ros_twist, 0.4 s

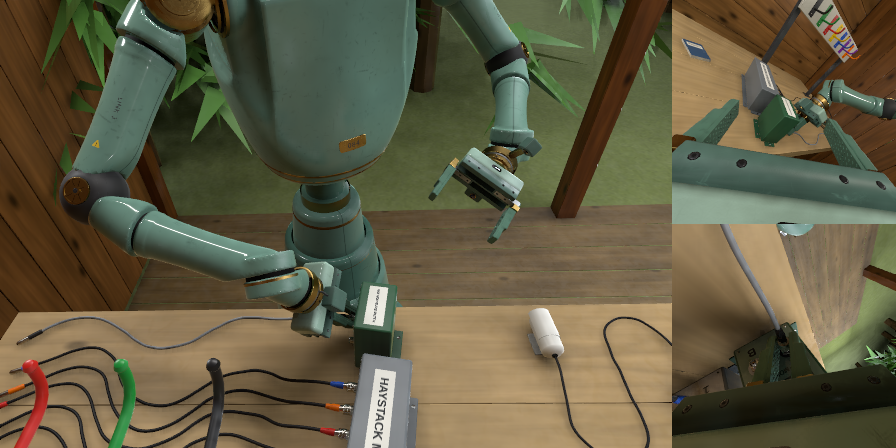R 384 -150 50, 5 56 -83, -71 60 37, 14. L 394 74 194, 45 -89 -12, -79 -45 41, 110. Base. Camera 792 -362 694, -66 32 -68, 48 88 -5

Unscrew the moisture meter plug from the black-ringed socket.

right_twist: {linear: {x: -0.007, y: 0.008, z: -0.002}, angular: {x: -1.08, y: -1.33, z: 0.03}}
right_gripper: {position: 0.000}
left_twist: {linear: {x: 0.000, y: 0.000, z: 0.000}, angular: {x: 0.00, y: 0.00, z: 0.00}}
left_gripper: {position: 0.110}
cmd_vel: {linear: {x: 0.000, y: 0.000}, angular: {z: 0.000}}
